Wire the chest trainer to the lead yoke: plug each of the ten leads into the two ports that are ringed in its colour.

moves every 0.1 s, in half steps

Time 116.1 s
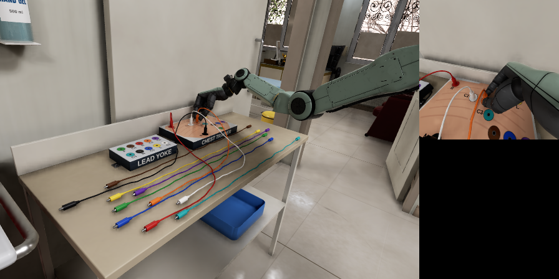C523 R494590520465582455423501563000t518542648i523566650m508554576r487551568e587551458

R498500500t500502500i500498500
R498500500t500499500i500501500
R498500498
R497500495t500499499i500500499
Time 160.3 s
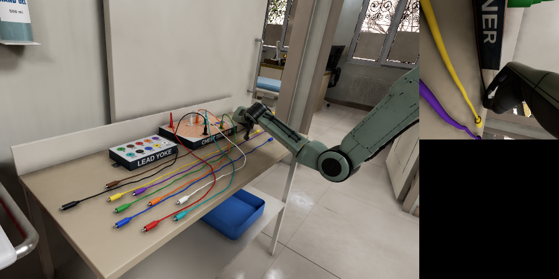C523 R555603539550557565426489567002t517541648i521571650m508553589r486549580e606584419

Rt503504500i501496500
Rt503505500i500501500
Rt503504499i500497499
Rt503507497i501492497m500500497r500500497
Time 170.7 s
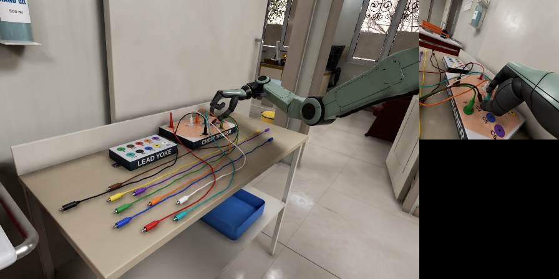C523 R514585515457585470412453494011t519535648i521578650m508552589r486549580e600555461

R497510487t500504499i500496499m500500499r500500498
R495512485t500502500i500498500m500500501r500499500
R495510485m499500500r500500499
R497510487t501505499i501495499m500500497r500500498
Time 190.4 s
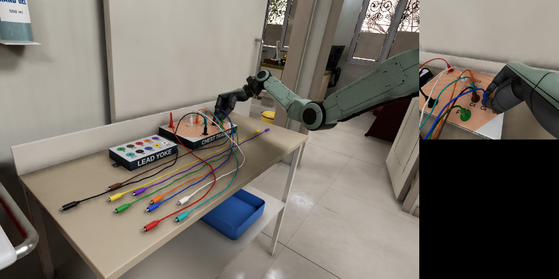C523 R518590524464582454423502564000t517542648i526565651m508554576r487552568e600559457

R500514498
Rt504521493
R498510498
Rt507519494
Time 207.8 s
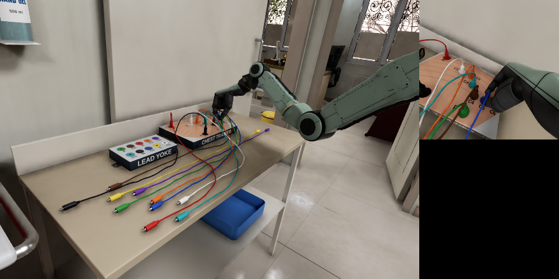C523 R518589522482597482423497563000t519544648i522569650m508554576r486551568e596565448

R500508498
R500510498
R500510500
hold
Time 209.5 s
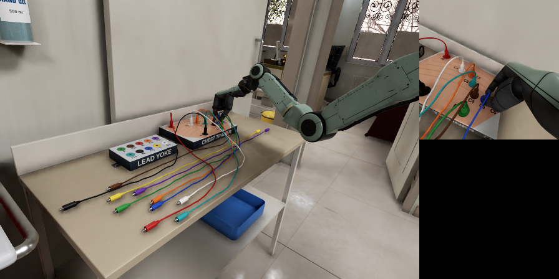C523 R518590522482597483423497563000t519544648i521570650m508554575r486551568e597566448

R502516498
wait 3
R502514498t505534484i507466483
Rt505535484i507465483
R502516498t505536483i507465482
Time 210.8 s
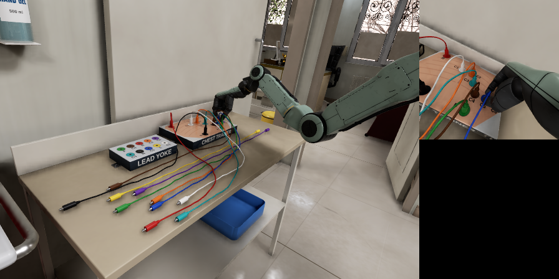C523 R518591522481597483423496563000t519545648i522569650m508554575r486551568e597566447

R497524493
R499524496
R503526497
R502526498
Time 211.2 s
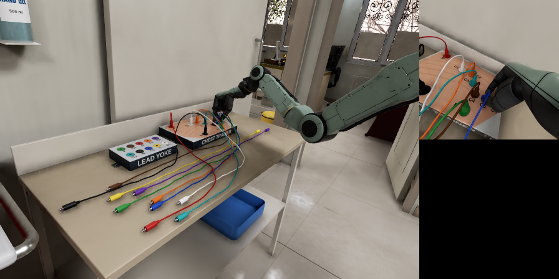C523 R518591522481597483423496563000t519545648i522570650m508554575r486551568e597566447

R504526501
R503524503
R503524503
R502524500
R500526498
hold
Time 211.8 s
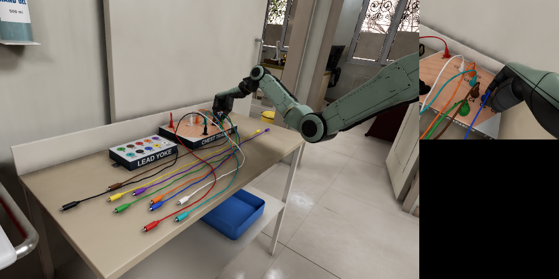C523 R518591522481597483423496563000t519545648i522569650m508554575r486551568e597566447

hold
R498526498t506540480i508460478
R499528496t506541479i508459477
R497530495
R497532493
R499532494
R501532496
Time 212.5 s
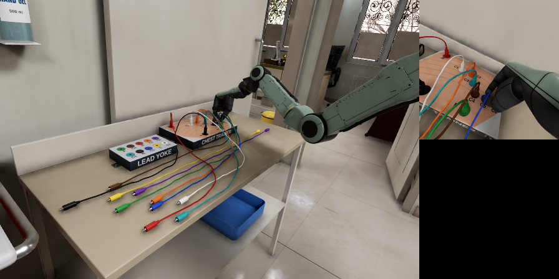C523 R518591522481597484423496564000t519545648i522569650m508554575r486551568e597566447

R502532498
R504532501
R503532503
hold
R502532500
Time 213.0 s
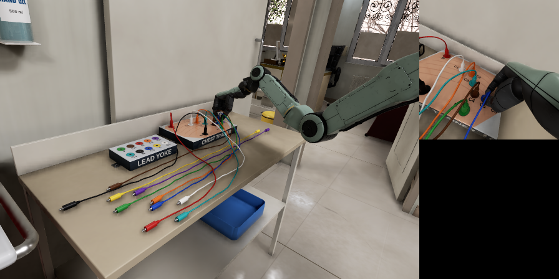C523 R518591522481597483423496563000t519545648i522569650m508554575r486551568e597566447

R500532498
hold
R500532498
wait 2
R500518498t505538481i507462480m500500501r500500501
R500506498t503521492i504478491m500501504r500498505
R500504498t501500499i500498498m500499510r500499506
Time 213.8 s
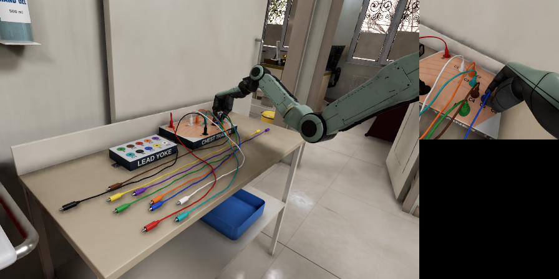C523 R518591522482597483423497563000t519545648i523570650m508554577r486551569e597566448

Rt500492501i498506500m500499508r500497509
R504498499t500491501i498506500m500500507r500499508
R507490506t500492501i497505501m500499505
R512480511t500497500m500499504
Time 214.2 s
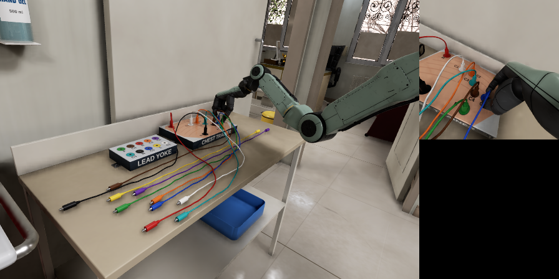C523 R519591522482597482423498563008t519537649i522576650m508553586r486548579e597566448

R518472512503500497500t500501500i499500500m500500502
R531460515510500494500t500501500
R546452513517500489500i500498500
R567454503527502480500i500499500
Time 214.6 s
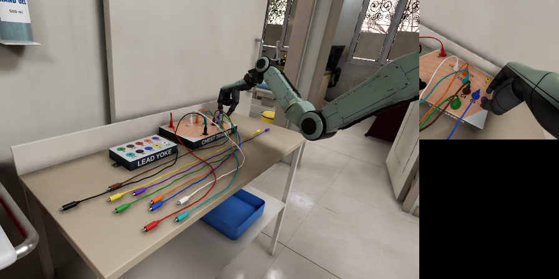C523 R526582526487599490423496563009t519537649i521576650m508553589r486549580e598565449

R581462494537502472500
R583476486543502467500
R580490481545502465500
R576506481545504465500
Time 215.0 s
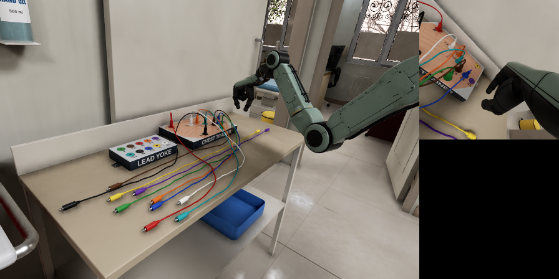C523 R545576525509597521423494563008t519537649i521576650m508553589r486549580e602573440

R575520484545504465500
R571532486545504463500
R569544487545506465500
R563560494543506467500
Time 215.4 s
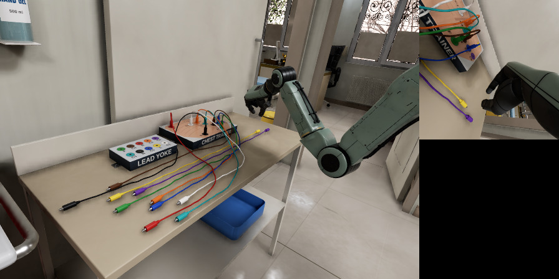C523 R560580523530583547423492564008t519537649i521576650m508553589r486549580e610585420

R554572504540504470500
R537568510530502478500
R520554511518500486500
R510538509510500492500
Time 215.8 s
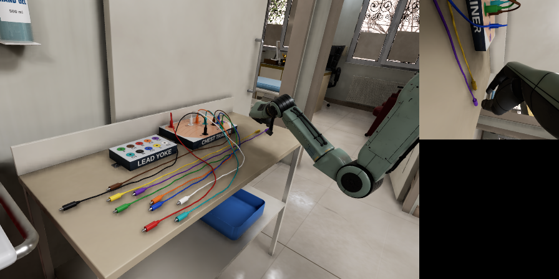C523 R572594525546560565423490564008t519537649i521576650m508553589r486549580e619590407

R507524506507500495500
R503512503
hold
hold
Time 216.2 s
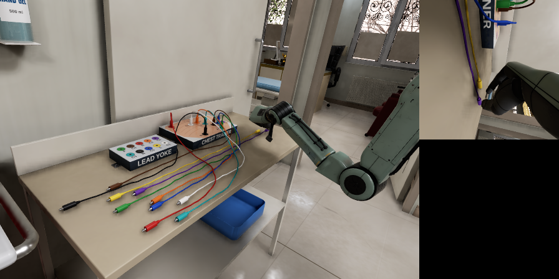C523 R573597526548557567423490563008t519537649i521576650m508553589r486549580e620590406

R506512512t500499500i500501500
R514522522500502500500t500496500i499504500
R517524524
R514522522t500498500i500502500
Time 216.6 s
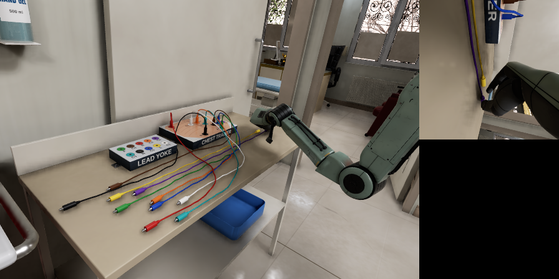C523 R575601530548557566424490564013t519534649i520578650m508553589r486549580e620590407

R509518514
R505510507
R502508502
Rt504499500
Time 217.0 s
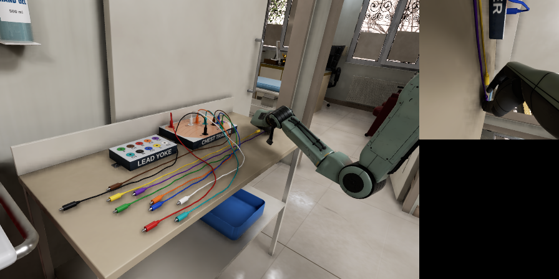C523 R576603532548557567424490564013t516534648i521579650m508553589r486549580e620590407

R502506500
hold
Rt504501501i500497500
R503506497t503504501i500494500
R505506495i501494500
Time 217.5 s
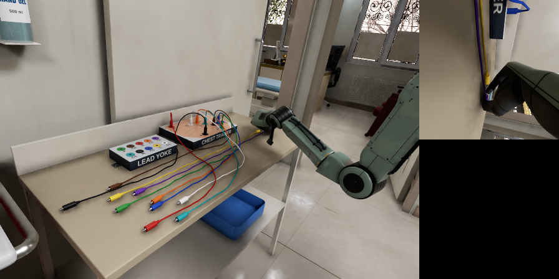C523 R577603532548557567424490564009t516536649i521575651m508553589r486549580e620590407

R505506497t503505500i501494500
Rt503505500i501494500
Rt503505500i501494500
Rt503505500i501493499
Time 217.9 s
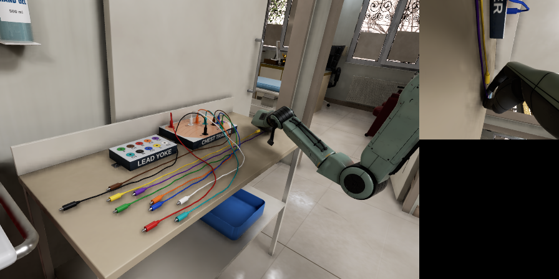C523 R577603532548557567424490564002t517541649i522570651m508553589r486549580e621590407

Rt503503500i501492499
Rt503505499i501493498r500500499
Rt503509497i502490496m500500496r500500496
Rt503513496i502487495
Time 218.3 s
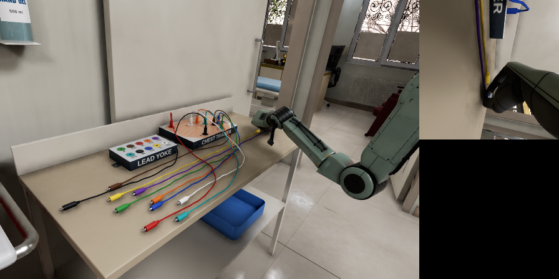C523 R577603532548557567424489564000t517542648i522568651m508553587r486549577e621590407

Rt504514495i503485494m500500496r500500496
R500496498t503515495i503482493m500500496r500500497
R500486500498500502500m500500496r500500497
R496470501497500503500t503513496i502485495m500500496r500501497
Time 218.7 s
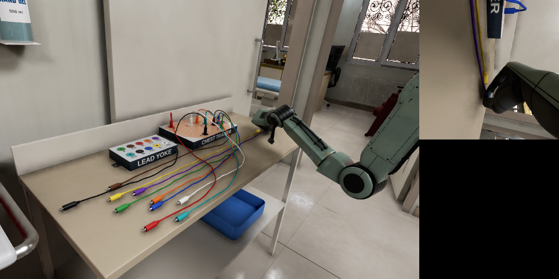C523 R577601532548558566424489564000t518542648i522567650m508553582r486549573e620590407

R490454500493500505500t503508498i502490497m500500496r500501497
R477438503481498512500t502507498i501492497r500501497
R464422506471496520500t502508498i502491497m500500497r500501497
R453424508463496526500t502510497i502490496m500501497r500501497
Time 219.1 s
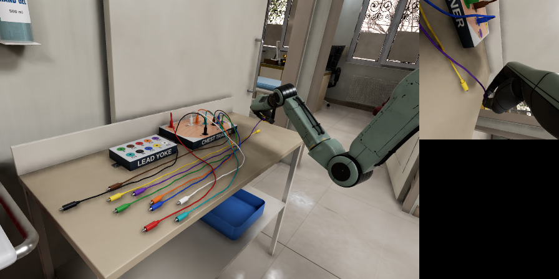C523 R570587532539573557424491564000t518541648i522567650m508553578r486551569e615587417

R446434510456496531500t502512496i502488496r500501498
R442444509454496532500t502514496i502487495
R442452511454496532500t502515496i502485495r500501499
R442460511452496532500t502517495i502483494
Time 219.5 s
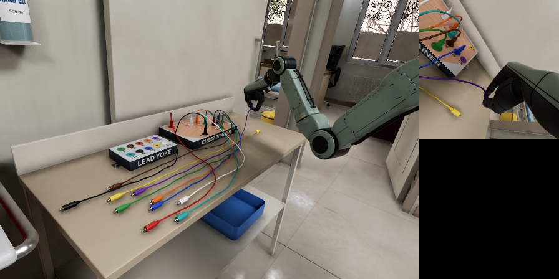C523 R557576533517594528423495564000t518542648i522567650m508554576r486552567e606576438

R444464512451498534500
R444474512451498534500t503516495i503483494
R444482512453498534500
R444492512453500534500
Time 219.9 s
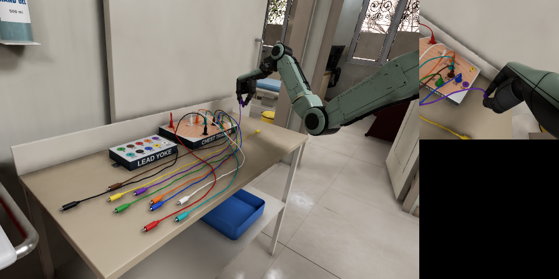C523 R543571534493599493423499563000t517542648i522567650m508554576r486552567e603562455

R444504512453500534500
R448524513456500531500
R453542510460502530500
R463550508470504524500
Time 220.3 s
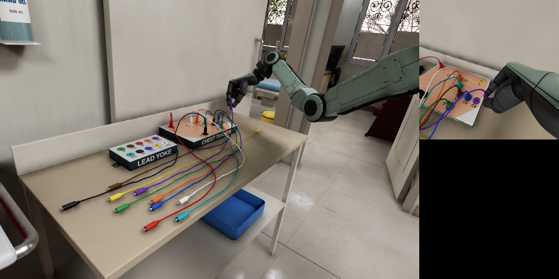C523 R531576535472588462422502563000t517542648i522567651m508554576r486552567e603553464

R476548505480502516500
R487542501488502509500
R494534501492502506500
R496520501t503514496i502486495
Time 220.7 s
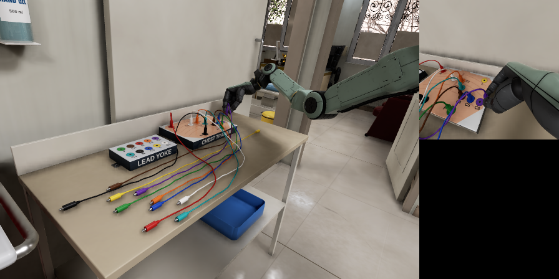C523 R528584535466582454422503563000t517542648i522567651m508554576r486552567e603551465

R498508502t502509498i501491497m500500499
Rt502507498i501493498
hold
hold
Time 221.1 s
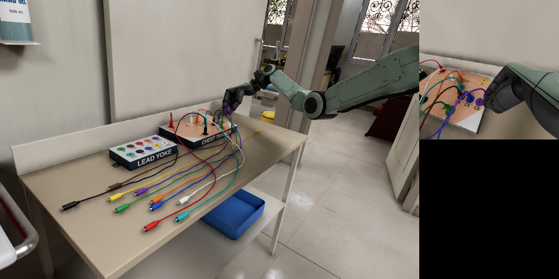C523 R528585535466582455423503563000t518541649i522567651m508554575r486552567e603551465

R490502490m500500501
R482504479
R483506478
R487506485
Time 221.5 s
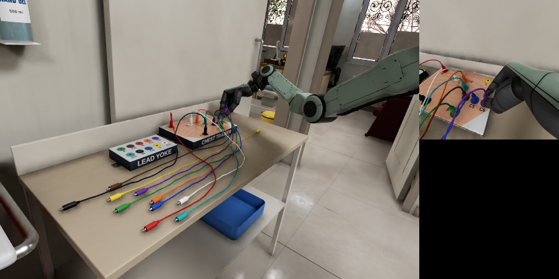C523 R524586531466582455423503563000t518541648i522567651m508554576r486552567e602554463

R494508492
R498510498
R500510498
R500510500
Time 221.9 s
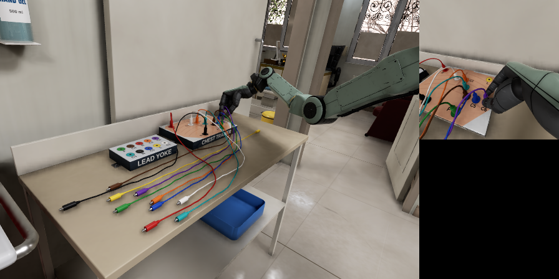C523 R524588530466582455423503563000t518541648i522567651m508554576r486552567e602555462

R500512500
R500510500
Rt501509498i502491497
Rt501510497i502489496
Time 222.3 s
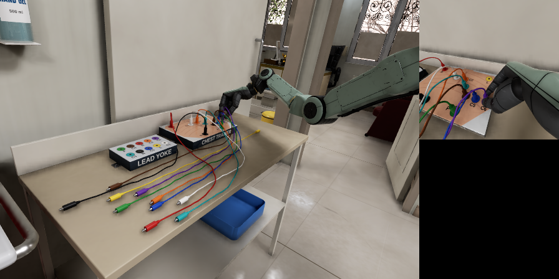C523 R524589531465582455423502563000t518541649i522567651m508554576r486552567e602555462

Rt501512496i502488495
R500506498t501514495i502487495
Rt501516495i502486495m500500499
Rt502518494i503483493
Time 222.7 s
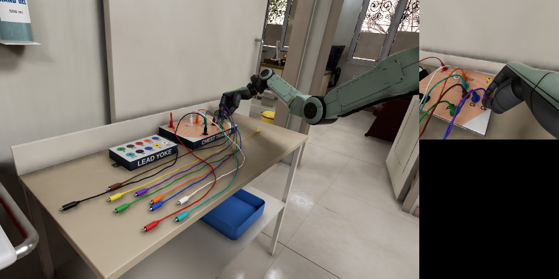C523 R524589531465582455423502563000t518542648i522567650m508554576r486552567e602555462

R500508500t502518494i503482493
hold
R500508498
hold
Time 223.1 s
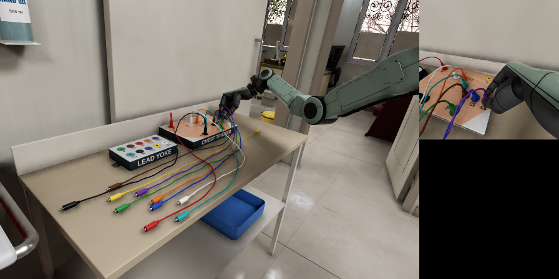C523 R524589531465582455423502563000t518542648i523566650m508554575r486552567e602555462

hold
R500510500
hold
R500510498
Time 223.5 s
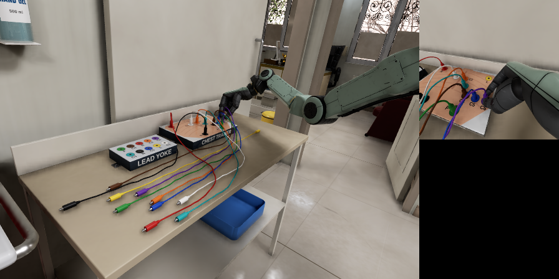C523 R524589531465582455423502563000t518542648i523566650m508554575r486552567e602555462

hold
R498510498498500500500
hold
hold
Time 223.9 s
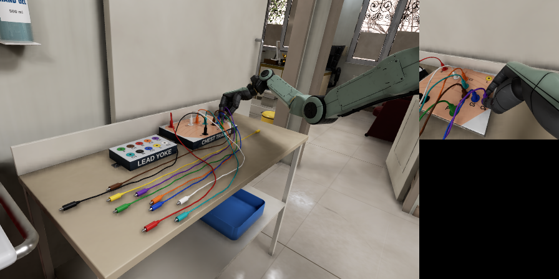C523 R524589531465582455423502564000t518542648i523566650m508554575r486552567e602555462

R500506498t501514496i501487495
R500500498t500505499i500495499
Rt501500500i501500500
R498502498t501499500i501500500
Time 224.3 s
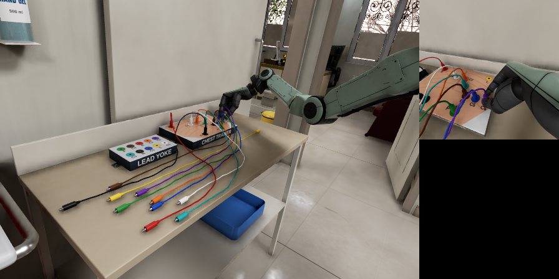C523 R524589531465582454423503563001t518541648i523568651m508554575r486552567e602555462

R499500496502500500500i501501500
R497500493503500503500t500499500i500501500
R497500493t500497499i499503499
R499498496502500502500i499503499
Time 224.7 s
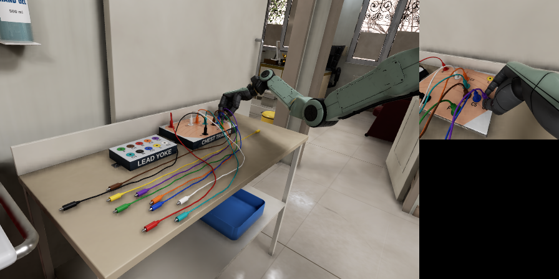C523 R523589529464582456423501564004t518538648i522570650m508554575r486552567e603557460

R498498498t500498500i499503500m500500502r500499502
Rt501500501i500503501r500498504
Ri500502500m500500502
Rm500500502
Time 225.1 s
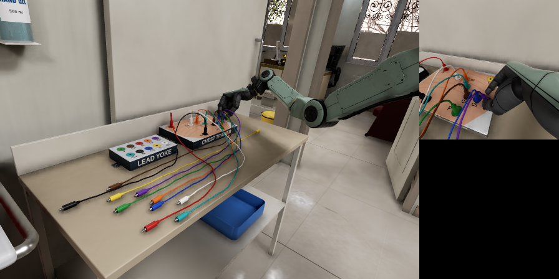C523 R523589529464582456423500564007t518538649i522573650m508554577r486550571e603557460

Rm500500502r500500501
Rm500500502
Rm500499502
hold
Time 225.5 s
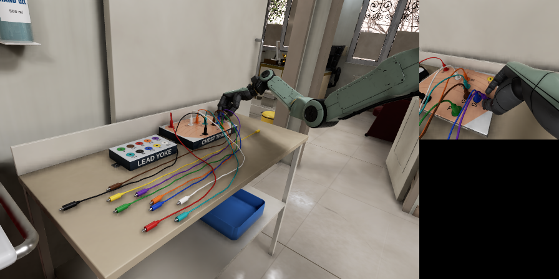C523 R523589529464582456423500564007t518538649i522573650m508553580r486550571e603557460

R500498498504500499500
R500498492519498496500
R499500487532498493500m500500501
R499500485539498492500m500500502r500500501
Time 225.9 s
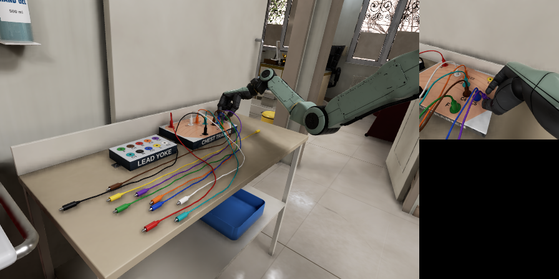C523 R523589528467588467422494562006t518538649i522573650m508553581r486550571e603562455

R499498487534498494500i499500500r500499502
R498500491524498495500m500500503r500499504
R501500496513500497500
R500502498507500497500m500500502
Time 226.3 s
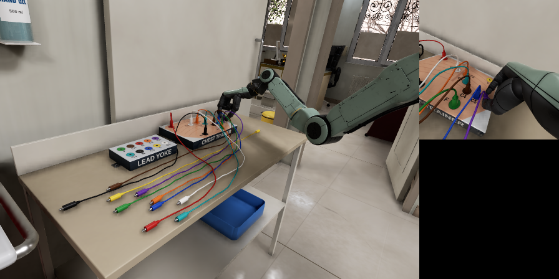C523 R524589527471595486421485560006t518538649i521573650m508553584r486549575e603568448

Rt501501500m500500502r500500502
hold
hold
hold
